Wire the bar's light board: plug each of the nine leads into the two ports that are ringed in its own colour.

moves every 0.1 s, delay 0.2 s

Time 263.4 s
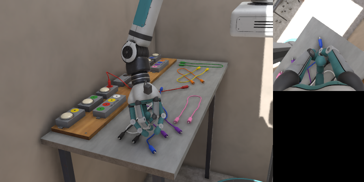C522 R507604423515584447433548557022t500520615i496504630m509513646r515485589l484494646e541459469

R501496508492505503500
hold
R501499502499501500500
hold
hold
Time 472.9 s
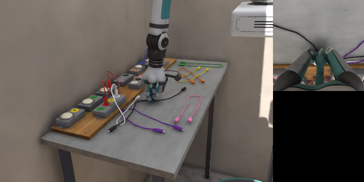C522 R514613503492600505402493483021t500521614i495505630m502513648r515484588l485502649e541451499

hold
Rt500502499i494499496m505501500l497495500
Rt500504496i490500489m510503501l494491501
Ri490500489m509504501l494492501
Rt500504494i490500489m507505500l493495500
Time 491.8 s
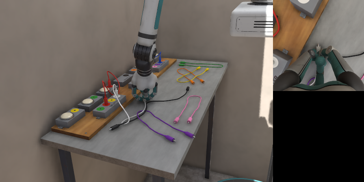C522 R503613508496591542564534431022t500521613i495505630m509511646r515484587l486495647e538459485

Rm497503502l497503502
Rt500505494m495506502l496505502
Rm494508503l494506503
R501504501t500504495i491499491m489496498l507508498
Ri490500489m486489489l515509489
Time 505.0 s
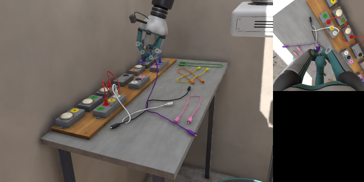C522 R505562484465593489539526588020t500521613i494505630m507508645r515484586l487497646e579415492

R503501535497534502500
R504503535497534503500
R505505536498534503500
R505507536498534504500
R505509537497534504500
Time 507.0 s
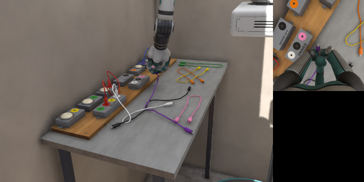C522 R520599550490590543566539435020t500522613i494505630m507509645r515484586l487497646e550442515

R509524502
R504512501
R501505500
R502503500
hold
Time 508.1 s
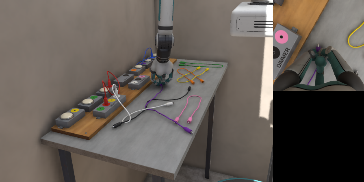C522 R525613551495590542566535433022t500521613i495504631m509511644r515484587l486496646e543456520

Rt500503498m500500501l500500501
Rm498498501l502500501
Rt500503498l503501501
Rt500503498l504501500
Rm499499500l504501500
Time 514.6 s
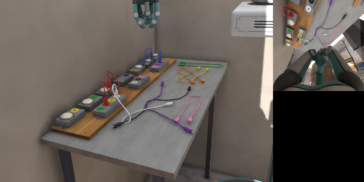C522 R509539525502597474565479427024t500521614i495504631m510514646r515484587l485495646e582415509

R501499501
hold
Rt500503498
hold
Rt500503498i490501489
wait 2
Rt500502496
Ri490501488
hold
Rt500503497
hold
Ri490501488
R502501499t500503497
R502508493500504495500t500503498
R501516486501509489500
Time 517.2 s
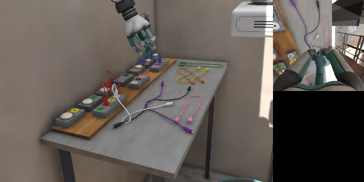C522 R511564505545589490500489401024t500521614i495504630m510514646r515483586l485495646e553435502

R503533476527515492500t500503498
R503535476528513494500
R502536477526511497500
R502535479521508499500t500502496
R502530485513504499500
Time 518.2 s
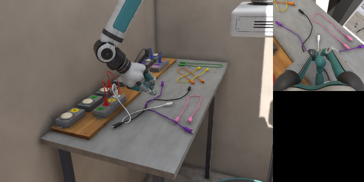C522 R512596486564572527469557423024t500521614i495504630m510514646r515483586l485495646e534471480

hold
Rt500503498
hold
hold
Rt500502496
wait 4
Rt500503498
hold
Rt500503498
Rt500503498
R502499501
R504502502500501501500
R508505503499501502500t500502496
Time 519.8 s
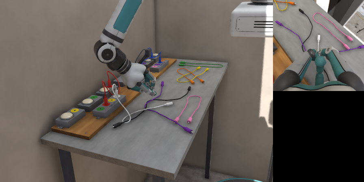C522 R511596486564572527469556423024t500521616i495504630m510514646r515483586l485495646e534471479

R514511506499502503500
R518516508499503503500
R520519510500503501500
R520520509500502500500
R518521508500502498500
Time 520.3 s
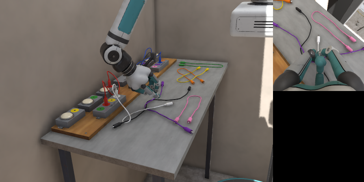C522 R516601488562574525465555424024t500521614i495504630m510514646r515483587l485495646e534470481

R514520506500501497500t500503498
R509517504
R504512502t500503498
R501507501
R501505500
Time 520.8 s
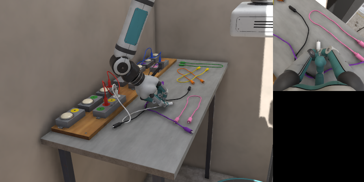C522 R524612492565572523465556425024t500521615i495504630m510514646r515483586l485495646e532477483

Rt500502497m498500501l499501501
Rt500502496m496502501l497503501
Rm495505502l495505502
Rm494508502l493507503
Rt500503496i491500492m489497499l506509499
Ri490501489m486489490l515510490
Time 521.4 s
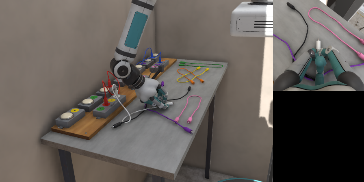C522 R524614492565572523465556425023t500521614i495504630m510510646r515483586l486493646e532479483

Rt500504497m488491490l513509490
Rm492497494l506507494
Rm492498496l505507496
Rt500503496m493498497l504507497
Rt500503496m493498497
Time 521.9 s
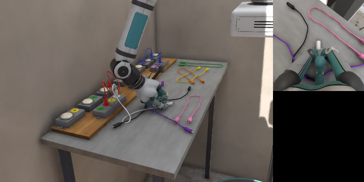C522 R524614492565572523465556425019t500521615i495505630m506507644r515483586l491496644e532479483

hold
hold
hold
R501497501
R501492501500501501500
R499481504500502503500
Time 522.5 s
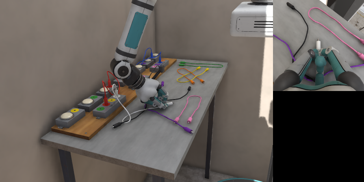C522 R524614492565572523465556425019t500521615i495505630m506507644r516483586l491497644e532479483

R497470509499504507500t500503496m492494494l509506494
R493465516496508515500i490500489m491492492l511506492
R491465521494512523500t500503496m490491492l511507492
R490469524495514527500m490491492
R490474524496514528500t500503496
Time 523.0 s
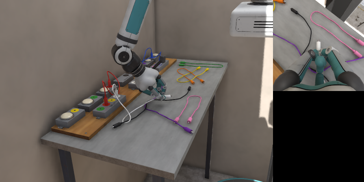C522 R522604495558580518454550426020t500522614i495505630m504509644r515484586l490498645e535464488

R490479523497514528500m490492492
R490482523498514529500
R490484524500513529500
R489486524501513528500
R491489520502511523500
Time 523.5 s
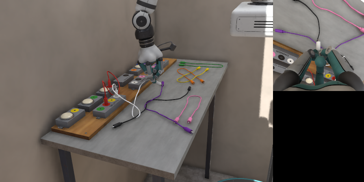C522 R515592507513599502420512441020t500521614i495505630m504509644r516483586l490499644e551438501

R492492516502508519500
R493494513502507516500
R493494516502507517500
R490493522505509522500
R487494527506511526500
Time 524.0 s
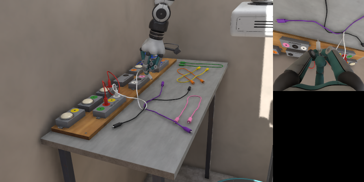C522 R508587517474596506413479456020t500522613i495505630m504509644r515483586l490499644e559430506

R485497529507512527500
R483502530508511525500
R484511529508509521500
R485518525507507516500
R490521517
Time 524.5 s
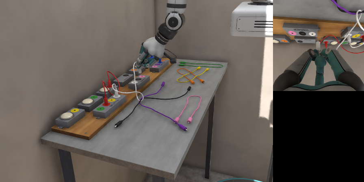C522 R500584531439576524422447468020t500521614i494505629m504509644r516483586l490499644e554437512

R495519508
R499511503
hold
R501499500
hold
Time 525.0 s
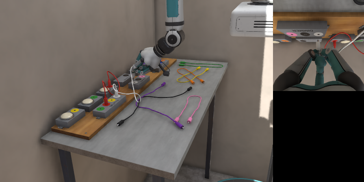C522 R495593539431565532428438469020t500522613i495505630m504509644r515483586l490499645e545451517

hold
hold
hold
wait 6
R502500500500501500500
R502501500499501501500
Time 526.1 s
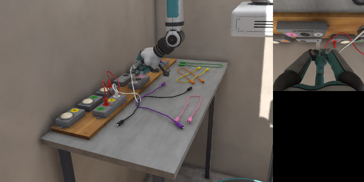C522 R495593539431565532428438469020t500521614i495505630m504509644r515483586l490499645e545451517

R502503500499501502500
R502504500499502502500
R503504500499502502500
R503503500499502503500
R503503500
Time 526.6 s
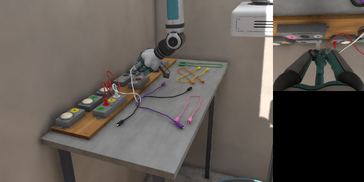C522 R495595538430564533428437471020t500522613i495505630m504509644r515483586l490499645e544453516

R502503500499501502500
R501502500
R502503500
R502504500
R502504500
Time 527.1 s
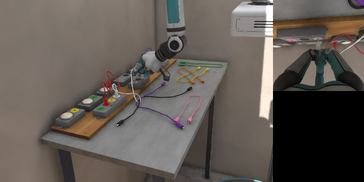C522 R495597538429562533430434473020t500521614i495505629m504509644r516483586l490499644e542456517

R502503500
hold
R502502501
hold
hold
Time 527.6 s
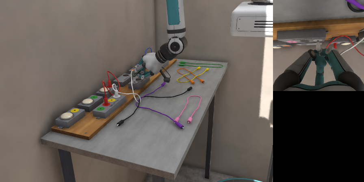C522 R496598538429562533430434473020t500522613i495505630m503510644r515483586l488500645e541458517

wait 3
R502502500
R503503500
R503504500
R502505501t500503496
hold
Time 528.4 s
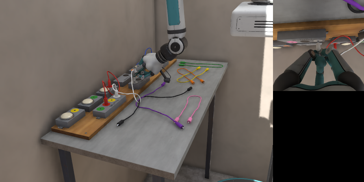C522 R496598538429561534430434473021t500522613i495505630m502511644r515483586l488501645e541458517

R501504501499500499500m493488492l514503492
Rt500503497
Rm494488492
Rt500503497
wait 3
R501504500
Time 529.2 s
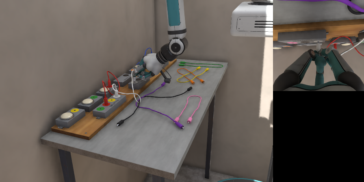C522 R496599538428561533430433473021t500522614i495505630m501512644r515483586l487502645e541459517

R502505500
hold
R501505501
hold
hold
hold
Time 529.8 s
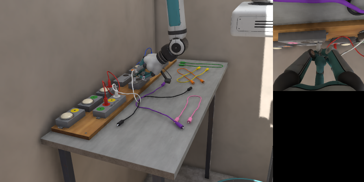C522 R496599538428561533431433473022t500521615i495505630m501512644r515483586l487503645e541459517

hold
hold
R498506501498500495500
R497507502496500492500
R498509501
R501510501
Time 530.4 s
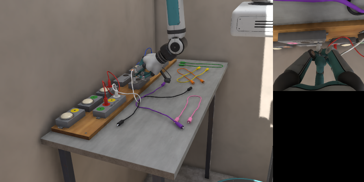C522 R496599538430564533428435474022t500521614i495505630m501513644r515483586l486503645e541458517

R505511499
R505512499
R504511500
hold
Rt500503495
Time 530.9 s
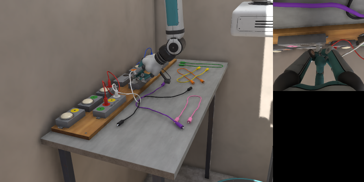C522 R496602538432566532427436475024t500521614i495505630m499516644r515483586l484507645e541459517

hold
R502508501
R499501502t500503496
R497494503
R497494503t500503497
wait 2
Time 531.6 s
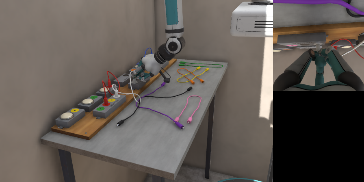C522 R495600538432566531427437475021t500521614i495505630m502512644r515483586l487503645e542457517

hold
Rt500503497m505507500l492498500
Rt500503496
Rm504507500l492498500
Rm503504501l498498501
Rm501499502l503498501
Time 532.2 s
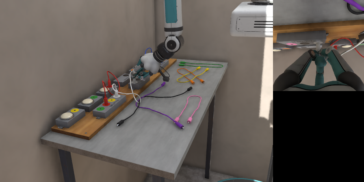C522 R495600539433567531426437476023t500522613i495505630m506513643r515483586l484499644e542456517

Rt500503496m500496501l505499501
Rt500503497m499495501l504499501
Rm499497501
hold
Rm500499501
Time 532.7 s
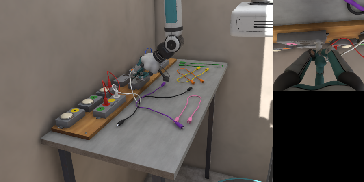C522 R495600539433567531426437476024t500521614i495505630m509513645r515483585l485496646e542456517

hold
Rt500503495
R502497500
R509486499500500499500t500503496
R516472499500500497500
R523461504499499492500t500503497
R527457509498497487500
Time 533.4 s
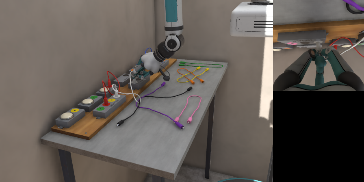C522 R496598538433568531426438476023t500521613i495505630m508512647r515483586l486496646e544454517

R528459515498495482500t500503497
R526464520497493478500
R523470522496490476500
R521474524495489475500t500503495
R520477526494489474500
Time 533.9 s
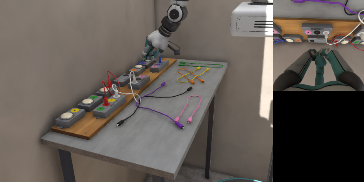C522 R509578543451583525414458471023t500521614i495504630m508511647r515483586l486496646e565428517

R519479527493488473500t500503496
R516482526491488475500
R515485525492489477500
R513488522493492482500t500503497
R511490518495496488500
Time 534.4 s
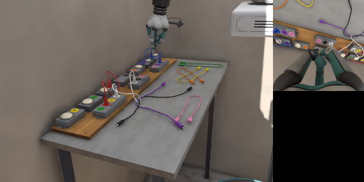C522 R520567555489599507411494455023t500521614i495505630m508511647r515483586l486496646e576421520

R508494511497499493500
R505498505
R502499501t500503495
hold
Rt500503496
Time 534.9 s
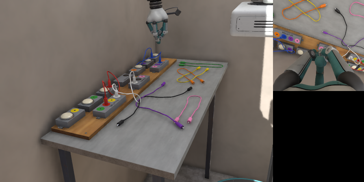C522 R525563562509600499414507449023t500521614i495504630m508511647r515483586l486496646e575424524

hold
R501500500t500503497
R500500500t500503497
Rt500503497
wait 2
Rt500503495
